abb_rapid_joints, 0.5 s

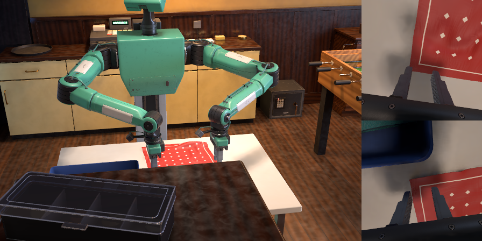R joints 87 20 -103 84 -91 76 -29, 630 -50 54, 0 0 -100, -100 -5 0, 35. L joints 84 42 -98 94 84 -78 -34, 619 224 55, 1 0 -100, -100 -5 -1, 33. Torso joints 633. Base. Camera 2127 -165 954, -90 14 -42, 16 99 -1
T_ROB_R: MoveAbsJ [87.5,19.7,-102.5,83.6,-90.8,76.2,-28.5], vmax, fine, tool0;
T_ROB_R: g_MoveTo 34.6;
T_ROB_L: MoveAbsJ [84.3,41.8,-97.8,94.2,84.3,-78.3,-33.7], vmax, fine, tool0;
T_ROB_L: g_MoveTo 33.4;
Set_torso [633.2];
Set_base [0.0,0.0,0.0];

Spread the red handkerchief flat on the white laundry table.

T_ROB_R: MoveAbsJ [83.8,18.6,-104.0,80.9,-93.4,73.1,-29.3], vmax, fine, tool0;
T_ROB_L: MoveAbsJ [80.3,40.9,-98.6,91.6,81.5,-74.9,-34.5], vmax, fine, tool0;
Set_base [0.0,-0.1,0.0];
